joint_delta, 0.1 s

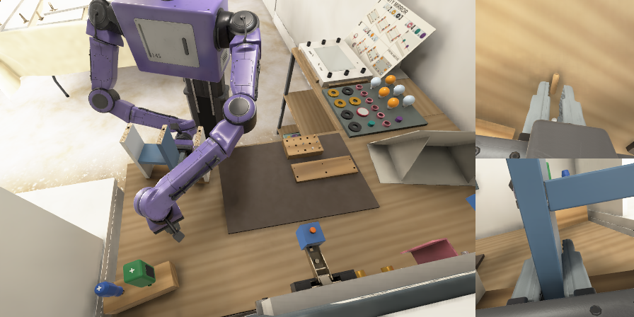R joints 39 12 71 93 -95 111 72, 416 62 76, 98 17 7, 17 -99 0, 20. L joints 72 16 90 51 52 91 55, 622 133 40, 0 0 -100, -71 70 0, 15. Torso joints 827. Base. Camera 794 414 799, -54 -15 -83, -24 97 -2

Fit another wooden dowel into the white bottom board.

R500501501503497501497480 L478486501471500472499500 B500500500
